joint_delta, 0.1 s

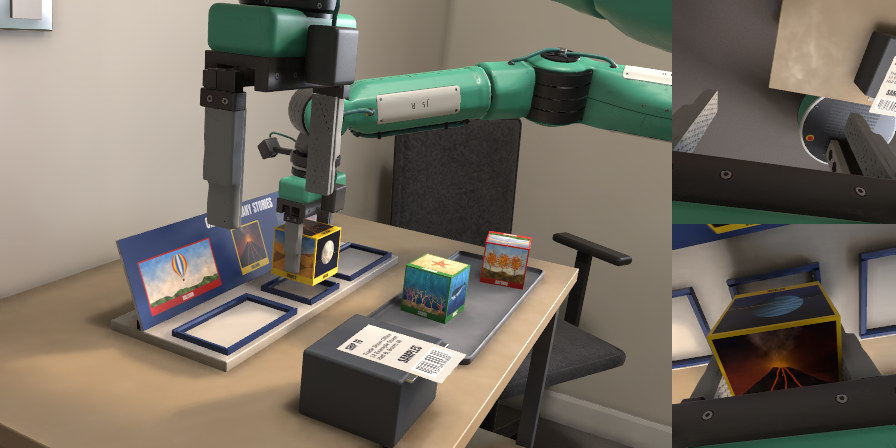R joints 94 0 -105 51 -77 81 -130, 728 39 66, 1 0 -100, -2 -100 0, 69. L joints 143 70 -127 100 109 -100 26, 511 480 282, 0 0 -100, 0 -100 0, 110. Torso joints 543. Base. Camera 261 883 401, 43 -86 -28, -88 -47 9

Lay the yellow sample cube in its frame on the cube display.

R499500500500500500500495 B500500500
